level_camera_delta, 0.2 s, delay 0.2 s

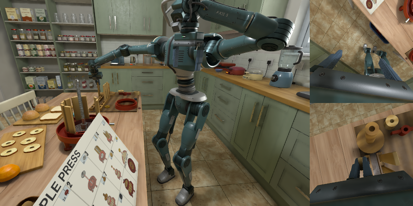R -524 335 1370, -2 89 45, 100 0 4, 10. L 126 71 617, 0 100 0, -58 0 81, 110. Base. Camera 490, 1 35 93, 100 -2 0

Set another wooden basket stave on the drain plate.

R500478500500500500490 B500500500
